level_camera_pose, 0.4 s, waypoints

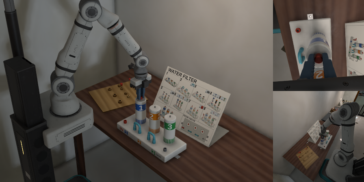R 17 1171 1785, -1 100 0, 75 1 66, 16. Base. Camera 1375, 0 54 84, 100 0 0
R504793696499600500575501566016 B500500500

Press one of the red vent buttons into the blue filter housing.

R504792696499600500575501566033
